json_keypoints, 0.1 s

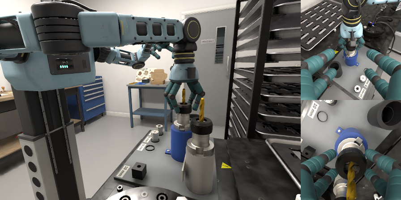R 560 1 189, 0 0 -100, 81 59 0, 44, tips 18 -30 131, 19 30 131, -19 30 131, -19 -30 131. L 468 149 367, 44 -70 -56, -85 -53 0, 49, tips 19 32 131, 19 -33 131, -19 -33 131, -19 32 131. Base. Camera 626 -464 325, -35 91 -24, 94 35 -4
{"right": {"points": [560.0, 0.6, 308.5, 534.3, -18.4, 188.5, 585.9, 19.4, 188.5], "thumb": [18.4, -30.3, 130.9], "index": [18.6, 29.9, 130.8], "middle": [-18.6, 30.0, 130.6], "ring": [-18.6, -30.3, 131.3]}, "left": {"points": [415.3, 233.3, 434.7, 439.0, 131.1, 367.1, 497.2, 167.8, 366.9], "thumb": [18.5, 32.1, 130.6], "index": [18.6, -32.8, 131.0], "middle": [-18.6, -32.7, 130.9], "ring": [-18.6, 32.5, 130.6]}, "base": [0.0, 0.0, 0.000]}

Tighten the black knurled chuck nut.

{"right": {"points": [560.0, 0.7, 308.4, 537.0, -16.3, 188.4, 583.0, 17.4, 188.4], "thumb": [18.4, -25.3, 130.9], "index": [18.6, 24.9, 130.8], "middle": [-18.6, 26.0, 130.6], "ring": [-18.6, -25.3, 130.3]}, "left": {"points": [415.3, 233.5, 434.7, 439.1, 131.3, 367.1, 497.0, 167.9, 366.9], "thumb": [18.7, 32.7, 130.9], "middle": [-18.6, -33.1, 131.2], "ring": [-18.6, 32.5, 130.7]}, "base": [-0.1, 0.0, 0.000]}
